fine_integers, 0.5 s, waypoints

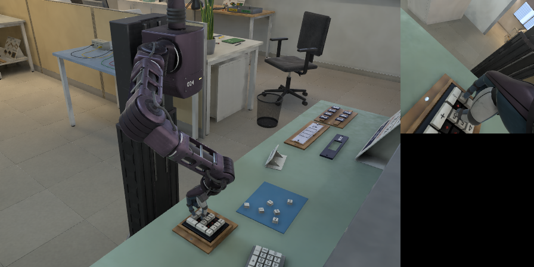R 316 -281 810, 12 -2 -99, -98 14 -12, 13, tips 13 22 104, 13 57 106, 6 37 62, -8 34 56, -18 33 50. Base. Camera 735 -940 1502, -47 75 -47, 85 53 1
31621,-28108,81044,-20027,23122,-1481,1289,1260,2152,10434,1335,5733,10556,566,3669,6234,-823,3353,5569,-1797,3269,5019,0,0,0

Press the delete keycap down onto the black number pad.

31583,-28093,80076,-20019,23109,-1488,1324,1278,2222,10428,1229,5806,10516,565,3673,6248,-826,3345,5563,-1780,3271,5030,0,0,1
